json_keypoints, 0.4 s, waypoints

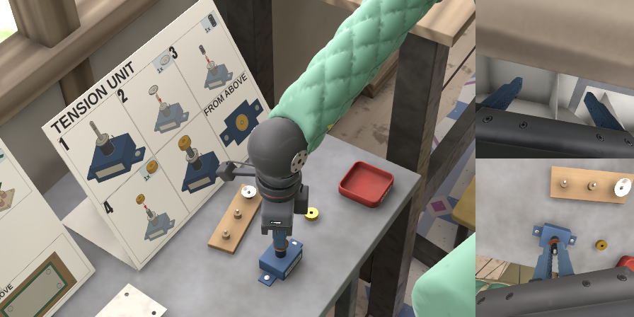R 480 -150 74, 0 0 -100, 49 -87 0, 11. L 913 139 196, 0 0 -100, 0 -100 0, 110. Camera 35 500 1096, 43 -54 -73, -81 -58 -5
{"right": {"points": [480.2, -149.6, 194.1, 472.6, -136.3, 74.1, 487.6, -163.5, 74.1]}, "left": {"points": [912.9, 138.8, 316.0, 912.7, 74.1, 195.8, 912.6, 204.1, 196.1]}}

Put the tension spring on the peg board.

{"right": {"points": [480.3, -149.8, 207.0, 473.9, -138.5, 86.9, 486.9, -162.1, 87.0]}, "left": {"points": [913.0, 139.0, 315.7, 912.9, 74.2, 195.7, 912.8, 204.2, 195.8]}}
